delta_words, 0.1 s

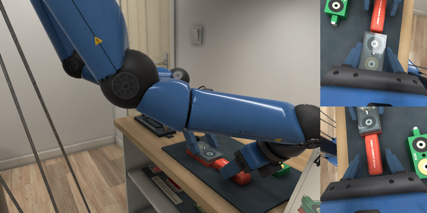R 179 333 533, -34 74 58, 87 1 49, 57. L 120 325 639, 31 78 -54, -87 0 -49, 56. Base. Camera 364, -1 30 95, 100 2 0

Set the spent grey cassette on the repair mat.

R right 0 tipaway 0 open 7 L right 0 tipaway 0 close 10
